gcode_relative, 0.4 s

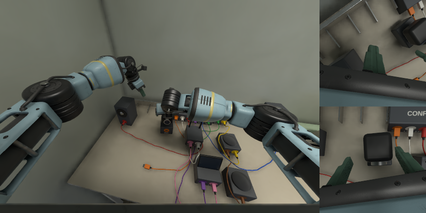R 557 -35 162, 52 4 -85, 7 -100 0, 90. L 670 103 221, 18 -29 -94, -84 -54 1, 0. Base. Head 0 40. Camera 114 0 590, 76 0 -64, 0 -100 0

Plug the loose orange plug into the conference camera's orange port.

T1 G91 G1 X-49.4 Y21.0 Z-16.8 A0.0 B-0.6 C15.6 S89.9
